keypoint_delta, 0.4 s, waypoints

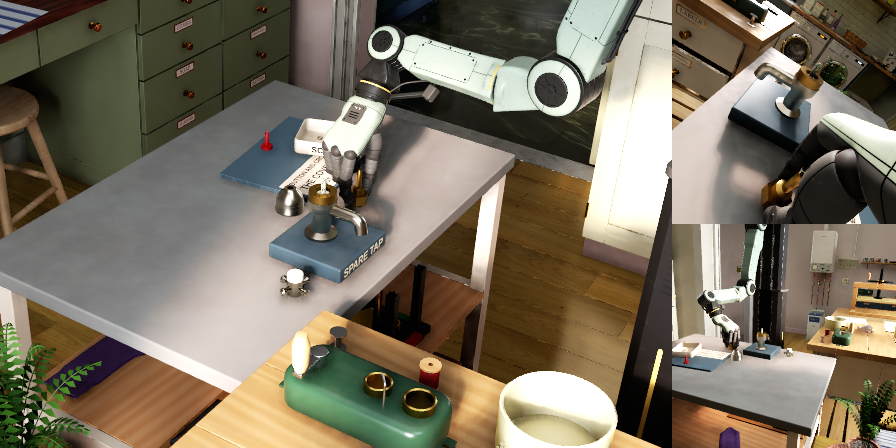R 83 1002 1740, 5 100 -4, -63 0 -78, 17, tips 20 31 148, 20 80 150, 8 54 76, -14 51 68. Base. Camera 1029, 2 52 85, 100 -5 0

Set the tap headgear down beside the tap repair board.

R501502499496500498501500505t500500500m500500500r500500500 B500500500
